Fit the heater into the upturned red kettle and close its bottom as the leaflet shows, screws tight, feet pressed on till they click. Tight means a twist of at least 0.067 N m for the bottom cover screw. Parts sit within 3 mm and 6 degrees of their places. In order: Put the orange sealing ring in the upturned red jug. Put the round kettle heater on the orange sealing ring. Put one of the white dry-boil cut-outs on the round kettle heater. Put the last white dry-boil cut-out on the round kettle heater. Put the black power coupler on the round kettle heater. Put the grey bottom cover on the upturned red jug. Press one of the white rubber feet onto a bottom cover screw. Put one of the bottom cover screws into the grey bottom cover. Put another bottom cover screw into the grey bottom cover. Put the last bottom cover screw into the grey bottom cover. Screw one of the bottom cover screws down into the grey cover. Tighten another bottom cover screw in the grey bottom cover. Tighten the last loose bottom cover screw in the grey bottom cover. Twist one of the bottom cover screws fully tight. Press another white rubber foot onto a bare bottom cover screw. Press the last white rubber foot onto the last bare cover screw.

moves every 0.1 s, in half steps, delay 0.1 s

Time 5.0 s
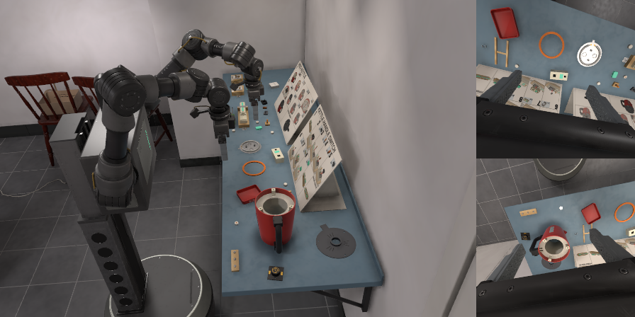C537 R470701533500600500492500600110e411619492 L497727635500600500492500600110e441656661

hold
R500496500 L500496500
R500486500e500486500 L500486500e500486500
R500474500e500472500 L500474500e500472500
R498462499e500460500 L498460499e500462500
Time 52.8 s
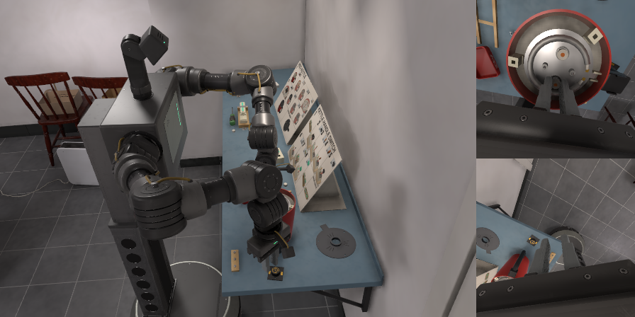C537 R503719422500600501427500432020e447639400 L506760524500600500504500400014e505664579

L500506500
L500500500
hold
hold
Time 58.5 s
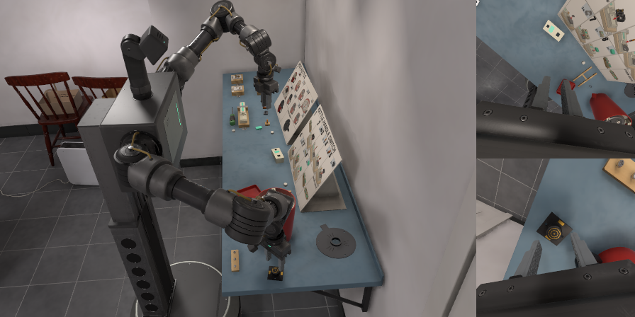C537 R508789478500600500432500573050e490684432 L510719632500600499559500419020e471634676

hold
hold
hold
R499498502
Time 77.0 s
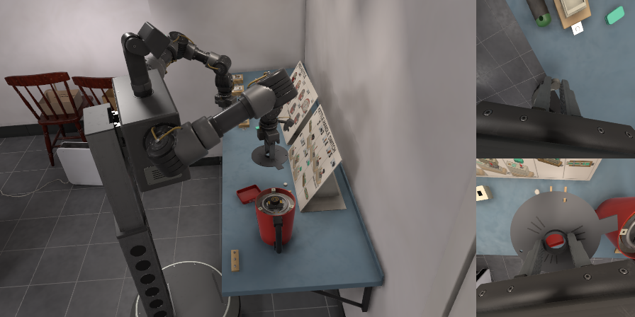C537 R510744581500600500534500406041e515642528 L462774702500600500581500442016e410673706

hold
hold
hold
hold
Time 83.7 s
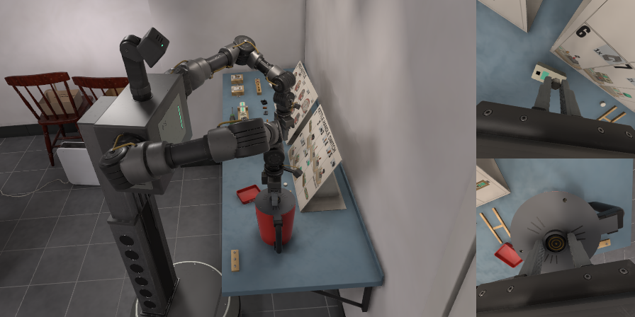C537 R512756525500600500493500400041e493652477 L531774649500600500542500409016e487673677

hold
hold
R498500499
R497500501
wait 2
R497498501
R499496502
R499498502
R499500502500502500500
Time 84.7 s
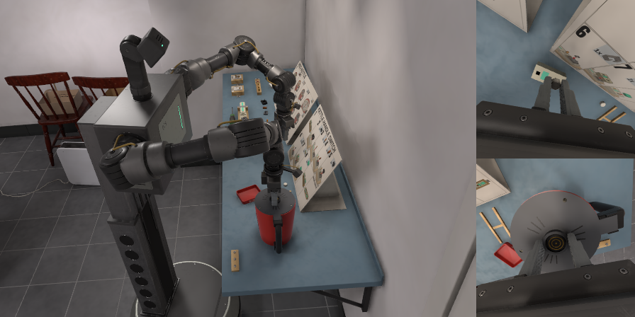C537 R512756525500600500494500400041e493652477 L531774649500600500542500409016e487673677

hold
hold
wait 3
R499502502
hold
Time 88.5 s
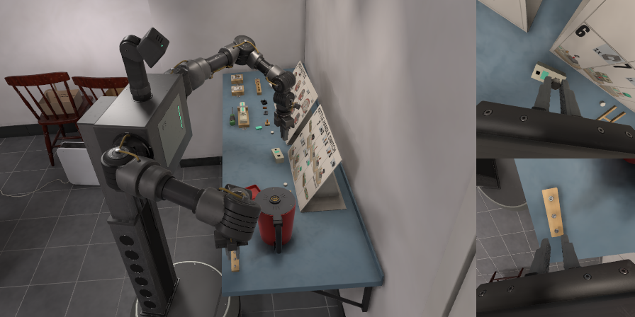C537 R471789485500600500600500510020e484687435 L531774648500600500542500409016e487672677

hold
hold
R502508501500514500500
R503518499500528500500
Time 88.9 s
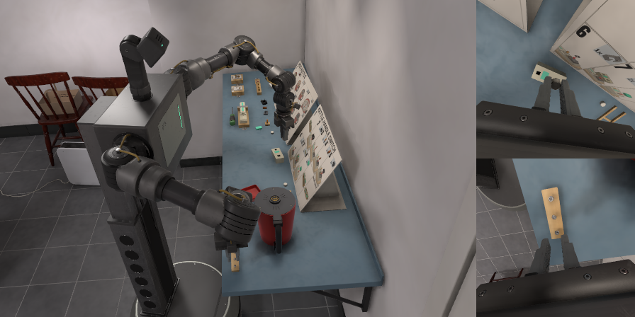C537 R472789485500600500600500510020e484686435 L531774649500600500542500409016e487672677

R503526499500526500500
R500532500500516500500
R500534500
R498530499e489534495
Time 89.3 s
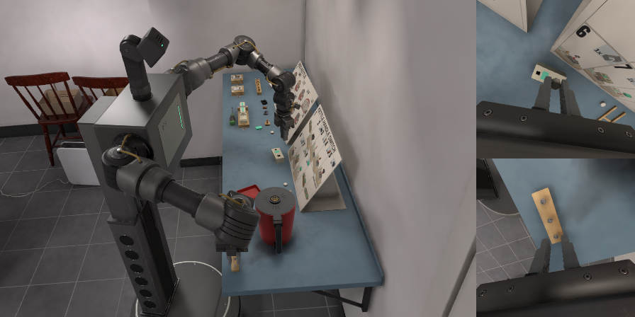C537 R472794485500600500600500493020e483691435 L531774649500600500542500409016e487672677

R500518500
R498506499500500500487
R500500500
R500500500
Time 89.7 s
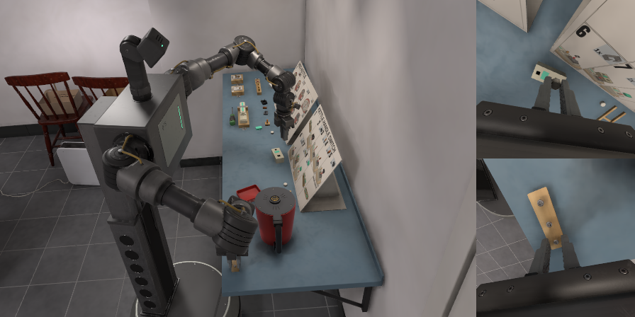C537 R472799485500600500600500493013e481696434 L531774649500600500542500409016e487673677

hold
hold
R500500500500500500497
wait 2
R500492500
R500482500
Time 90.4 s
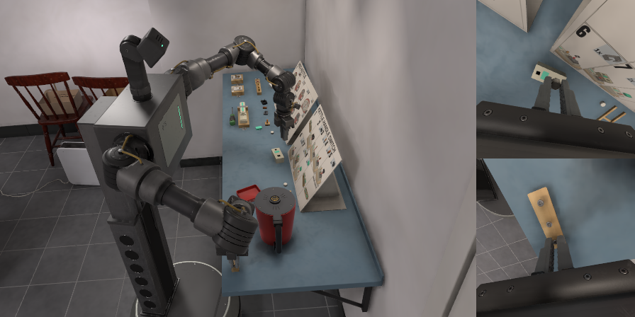C537 R472799485500600500600500493008e481696434 L531774649500600500542500409016e487673677

R500476500
R500474500
R502460501
R505440503500498500500
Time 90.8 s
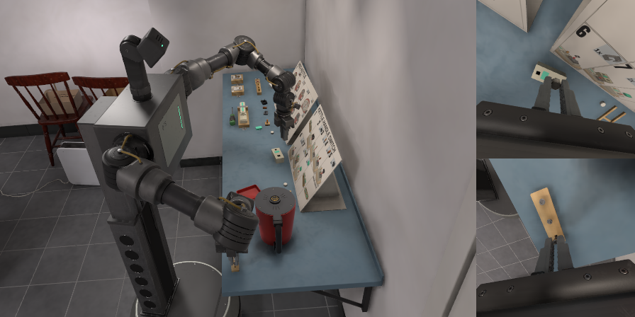C537 R472794485500600500600500493008e482692434 L531774649500600500542500409016e487673677

R515420510500486500500
R529406517500474500500
R543404526500458500500e518406524
R554408534500448500500
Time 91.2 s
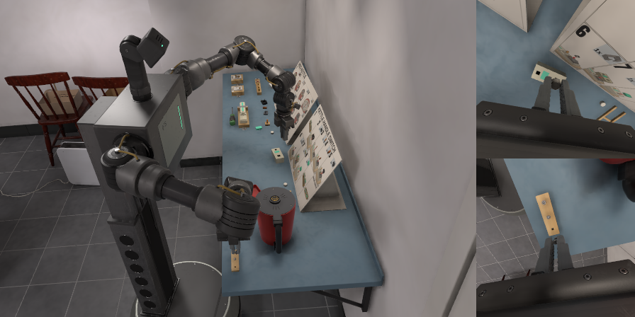C537 R477775488500600500600500506008e486673437 L531774649500600500542500409016e487672677

R559416537500452500500
R562416536500460500500
R565418536499470502500
R567424537499478502500
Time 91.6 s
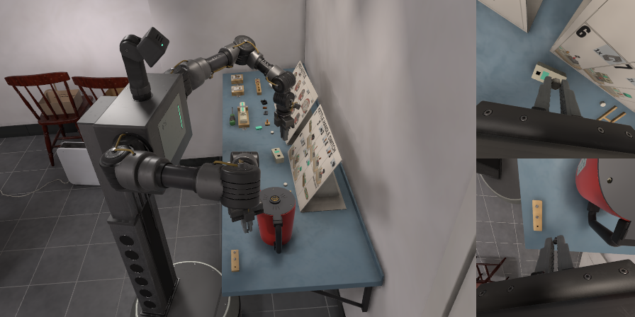C537 R489757496500600500592500539008e487657443 L531774649500600500542500409016e487672677

R574436544500482500500
R582452550500484500500
R592470554500486500500e516480570
R593488555501490498500e517492576
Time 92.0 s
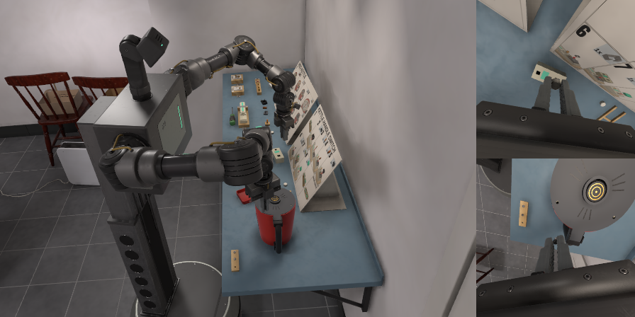C537 R504745504500600500587500550008e489650451 L530774649500600500542500409016e487672677

R595498556501494498500
R587508550
R557524533
R524538514
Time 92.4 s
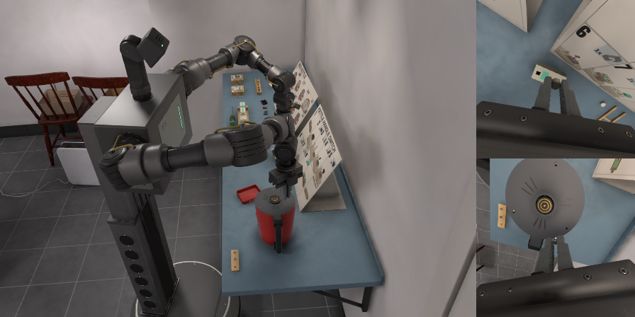C537 R525744517499600500584501554008e493652471 L531774649500600500542500409016e487673677

R504528501
hold
R499502497
hold
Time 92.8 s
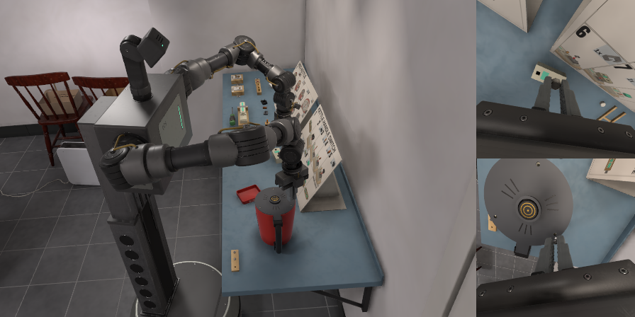C537 R526749517500600500584500554008e493655472 L531774648500600500542500409016e487673677

hold
R498504499
R498508496
R498510496
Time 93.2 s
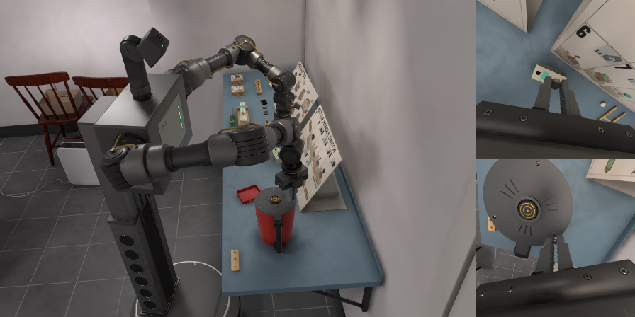C537 R526749518500600500584500554008e493655472 L531774649500600500542500409016e487673677

R499512497498500499500
R498512499
R499510502
R500510500
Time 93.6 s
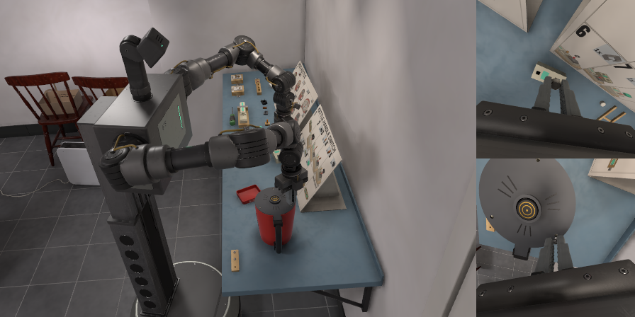C537 R526752517500600499584500554008e494656472 L531774649500600500542500409016e487673677

R500510500
R500510500
R500510500
R500512500
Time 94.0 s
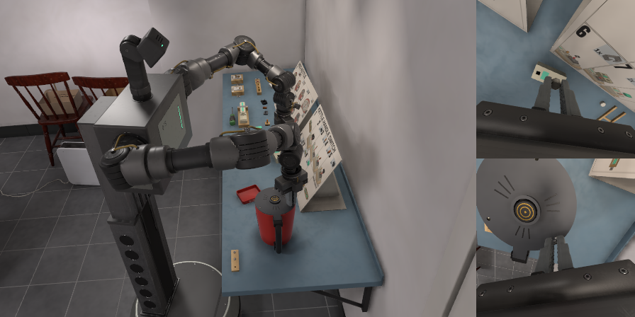C537 R526754517501600499584500554008e494658472 L531774649500600500542500409016e487673677

R500496500
hold
hold
hold
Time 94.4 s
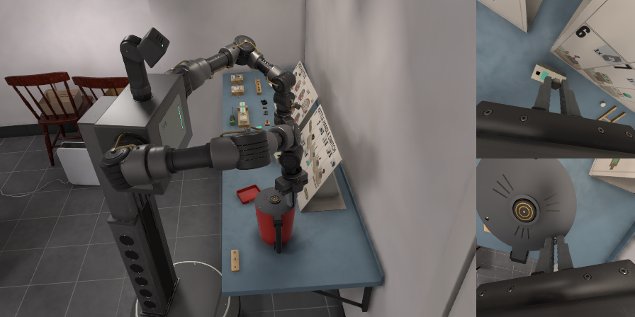C537 R526754517501600499584500554008e494658472 L531774649500600500542500409016e487673677

hold
hold
hold
R500502500
hold
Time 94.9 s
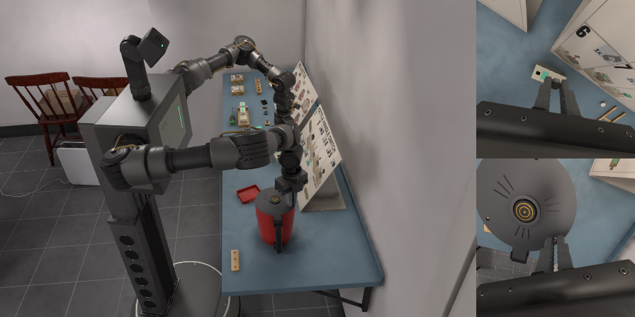C537 R526754517501600499584500554008e494658472 L531774649500600500542500409016e487673677

R502502501
R501500503
R499500502
hold
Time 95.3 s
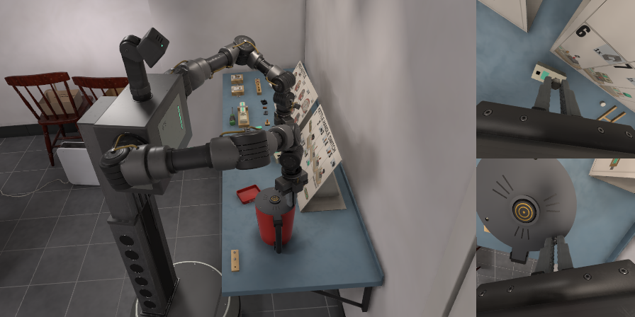C537 R526755517500600499584500554008e494658473 L531774649500600500542500409016e487673677

R497500501
hold
R496502499
R497502498
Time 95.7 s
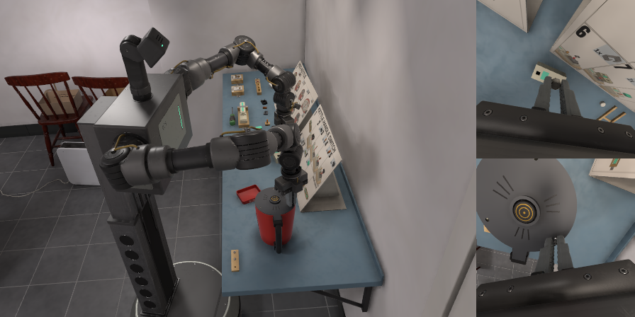C537 R526755517501600499584500554008e494658472 L531774649500600500542500409016e487673677

R497500498
R499500497
hold
R501500498
hold
R503502499
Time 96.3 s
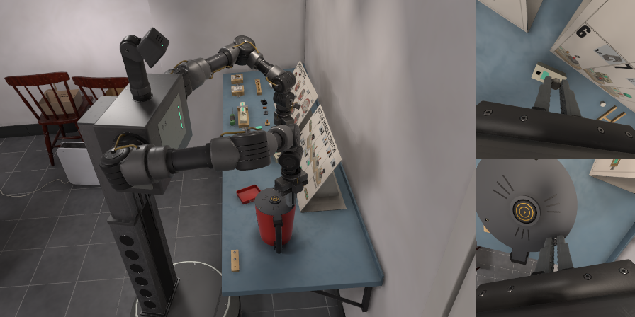C537 R526755517501600499584500554008e494658472 L531774649500600500542500409016e487673677

R502502501
hold
R497500501
hold
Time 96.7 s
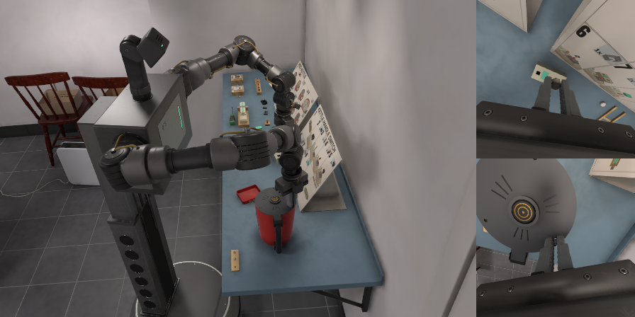C537 R526755517500600499584500554008e494659472 L531774649500600500542500409016e487673677

R498500499
hold
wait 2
R498504499
R498506499
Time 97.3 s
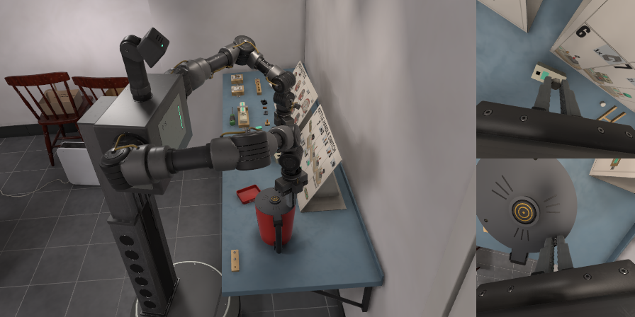C537 R526756517501600499584500554008e494659472 L531774649500600500542500409016e487673677

hold
hold
R497504501501544503500
R497504501501588503500
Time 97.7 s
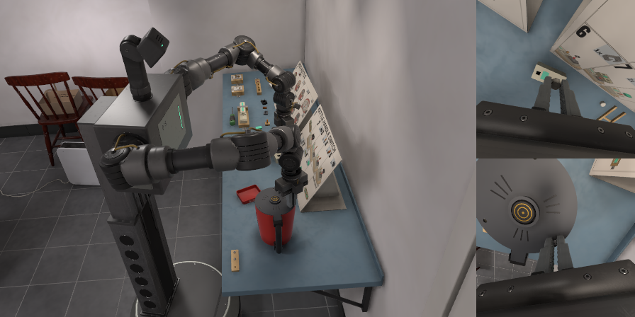C537 R526756517501600499586500551008e494659472 L531774649500600500542500409016e487673677

R497504501500608500500
R497504501500610500500e501512498
R498504499500610500500
R498504499500608500500e501504503
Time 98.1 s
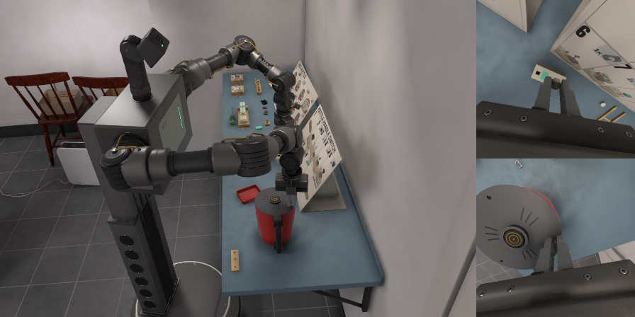C537 R526756517500600499594500467008e495663471 L531774649500600500542500409016e487673677

R498504499502610501500
R497504501502608501500e500502500
R498504499500608500500e499494504
R498504499500608500500
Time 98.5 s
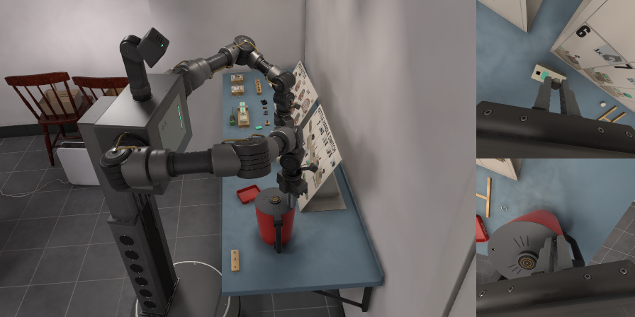C537 R526756517500600500541500409008e494663471 L531774648500600500542500409016e487673677

R498504499500608500500e501506496
R498504499501610503500e501504503
R498504499501610503500e501504503
R498504499500608500500e500504500
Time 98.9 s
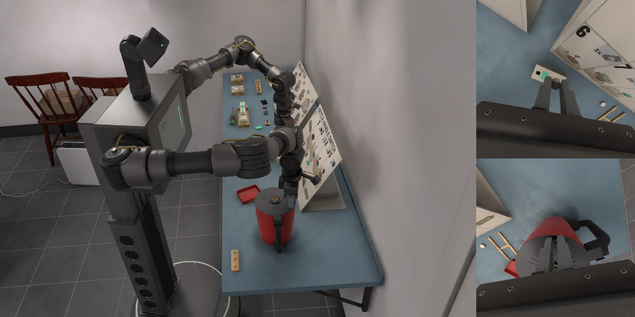C537 R526756517499600501473501404008e495664470 L531774649500600500542500409016e487672677

R498504499500608500500e500500500
R498504499500610500500
R498504499500610500500e501504503
R498504499500608500500e500500500
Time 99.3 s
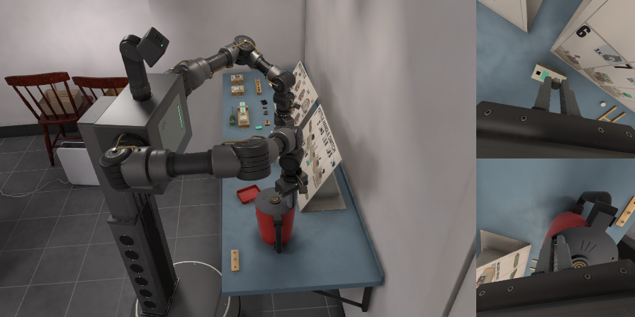C537 R526756517500600501412501453008e495664469 L531774649500600500542500409016e487672677

R498504499500606500500e500500500
R498504499502608501500e500504500
R498504499501608503500e501504503
R498506499501610503500e501500503
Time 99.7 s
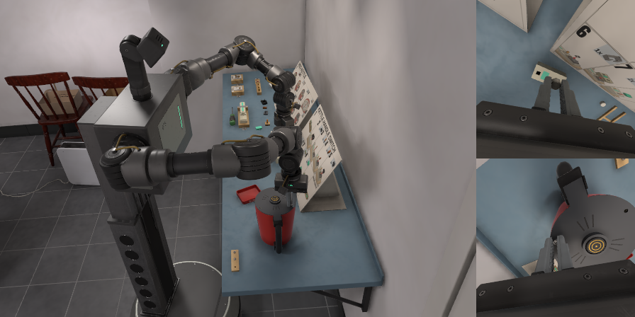C537 R526756517501600501408500539008e494664469 L531774649500600500542500409016e487673677

R498506499500608500500e501502503
R498506499500608500500e500502500
R498506499500610500500e501506503
R498506499499602502512
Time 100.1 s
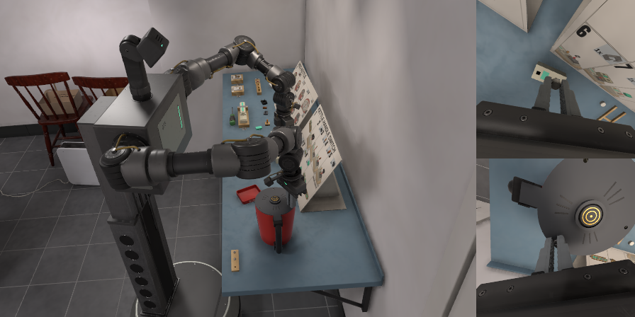C537 R526756517501600500455500589008e494664470 L530774649500600500542500409016e487673677

R498506499499566502500
hold
hold
R500500500
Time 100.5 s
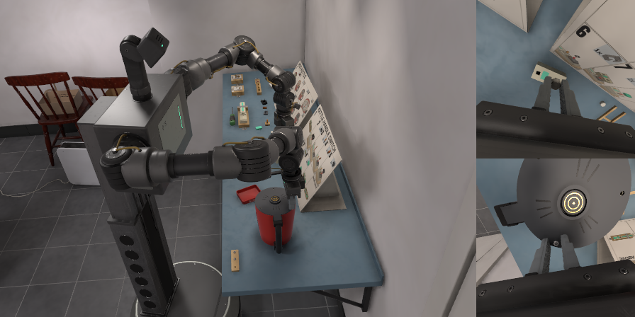C537 R526756517501600499492501600020e495666470 L531774649500600500542500409016e487673677

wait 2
R497470501502500501500e497472501
R494444498502496501500e493442496
R478440490500470500500e489434481
R457456481500442500500e487444470
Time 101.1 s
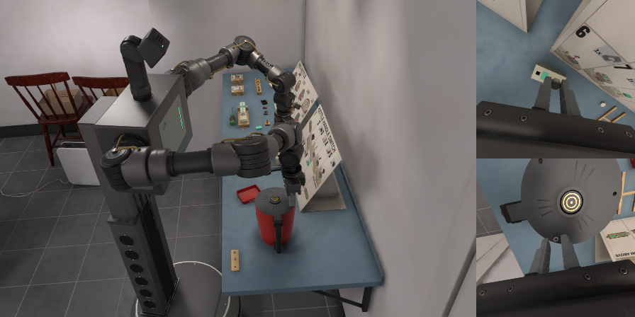C537 R526751517500600500491500600020e494660469 L531774649500600500542500409016e487673677

R444472475500424500500
R439478472500416500500
R436484470499416502500
R435488471499414502500
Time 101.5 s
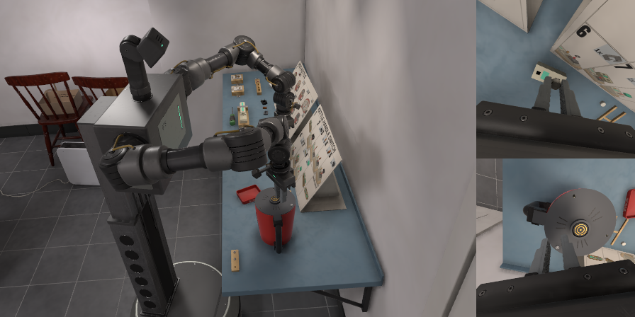C537 R513743511501600500437501578020e490648459 L531774649500600500542500409016e487673677

R434494473499414502500e484474466
R434504473499414502500e486480467
R429522470501414503500e490500467
R424538466502414501500e494516470
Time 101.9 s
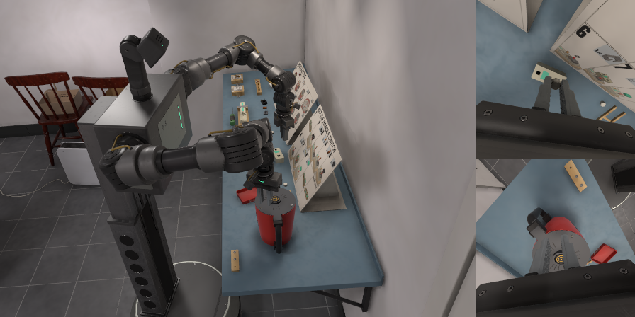C537 R499743505501600499403501525020e487645452 L531774649500600500542500409016e487673677

R424554466500420500500
R426566467500426500500
R431572471499438502500
R434576473499448502500
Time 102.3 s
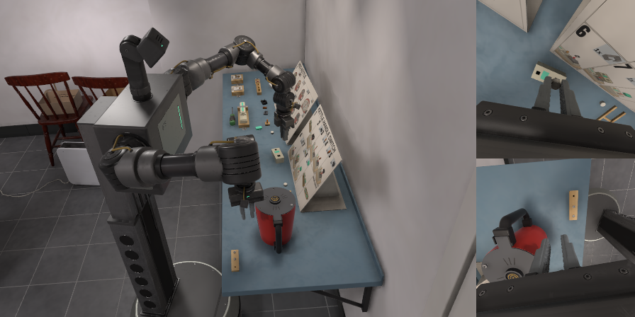C537 R485753499501600500404501474020e488651448 L531774649500600500542500409016e487673677

R446584476500460500500
R459592482500472500500e508588498
R472598488500486500500e504590501
R484596495
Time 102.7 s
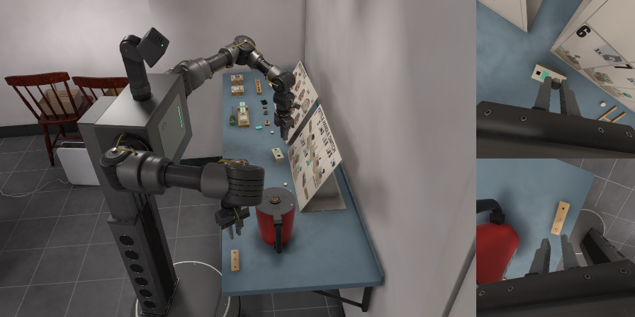C537 R473774494500600500417500444020e490673446 L531774649500600500542500409016e487672677

R495578497500500500500
R498554499e490560493
R500528500e492536490
R500508500
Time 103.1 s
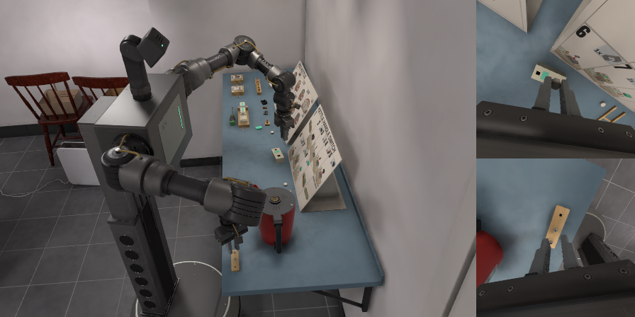C537 R471789493500600500417500444020e488686445 L531774649500600500542500409016e487673677

hold
hold
R501520498
R502540497
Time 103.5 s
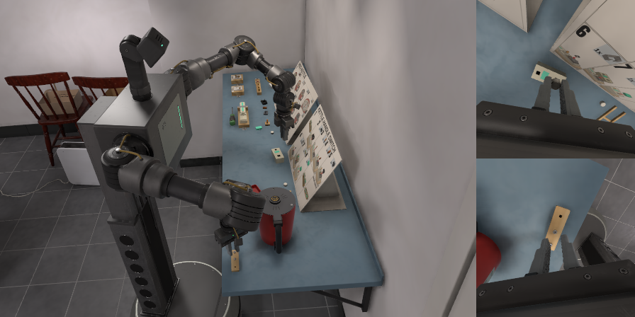C537 R471789494500600500417500444020e488687444 L531774649500600500542500409016e487672677

R499544497e487548491
R499538497e481552485
R500524500
R500508500500500500487
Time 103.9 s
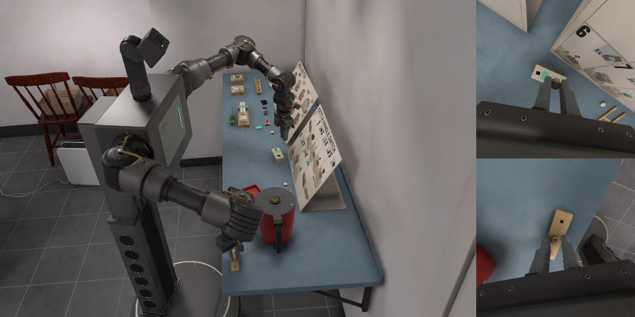C537 R472798493500600500417500444020e485696443 L531774649500600500542500409016e487673677

hold
hold
hold
hold
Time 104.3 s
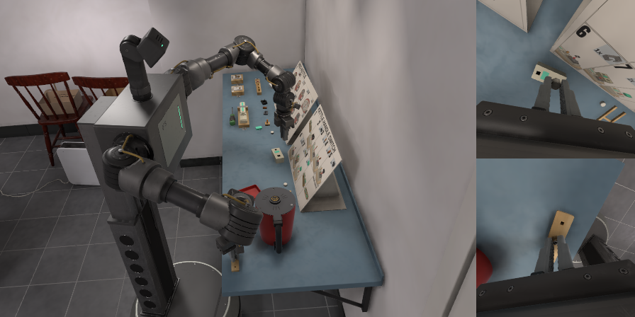C537 R472799493500600500417500444008e485697442 L531774649500600500542500409016e487673677

hold
R499490502
R499482502
R500478500
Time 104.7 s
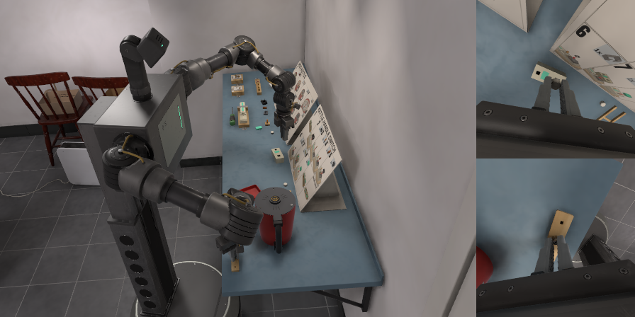C537 R472797493500600500417500444008e485696442 L531774649500600500542500409016e487673677

R501474498
R500460500
R500444500
R502422501
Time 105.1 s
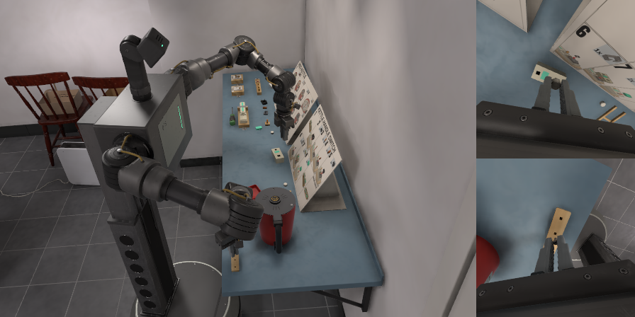C537 R472790493500600500417500444008e486692442 L531774649500600500542500409016e487673677

R502404504500498500500
R508400513500488500500e514404514
R514414519500474500500
R517434521500448500500
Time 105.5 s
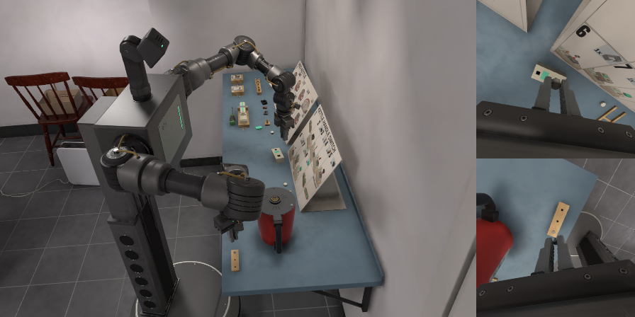C537 R474768495501600500423501436008e489671444 L531774649500600500542500409016e487673677

R517448521499424502500
R519458522499412502500
R522462524500410500500
R523464530500410500500e505462522
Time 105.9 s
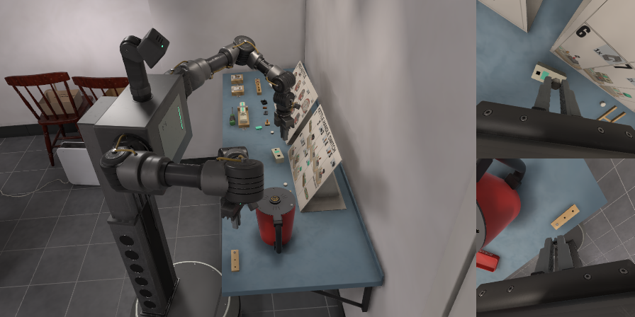C537 R477759500500600500466500406008e489664447 L531774649500600500542500409016e487673677

R525462531500410500500e503460524
R529458536500410500500e503460528
R533454541500410500500e502458530
R537454546500410500500e501456534
